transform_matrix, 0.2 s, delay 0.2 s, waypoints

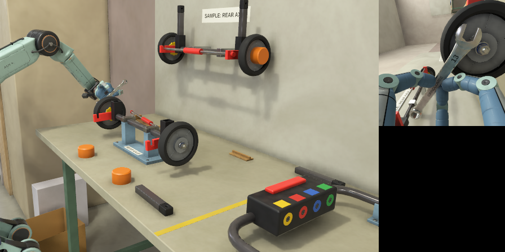R 518 -58 167, -4 -100 7, 58 -8 -81, 7, tips 0 -19 133, 7 5 133, -7 5 133. Base. Camera -86 -1444 422, 57 78 -25, 81 -58 2
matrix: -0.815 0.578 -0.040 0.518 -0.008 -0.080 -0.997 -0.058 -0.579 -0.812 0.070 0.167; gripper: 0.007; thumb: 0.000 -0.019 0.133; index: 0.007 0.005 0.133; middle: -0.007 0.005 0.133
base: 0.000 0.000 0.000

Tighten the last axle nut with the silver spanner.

matrix: -0.814 0.579 -0.039 0.545 -0.009 -0.080 -0.997 -0.072 -0.580 -0.811 0.070 0.162; gripper: 0.000; thumb: 0.000 -0.014 0.131; index: 0.002 0.002 0.129; middle: -0.002 0.001 0.129
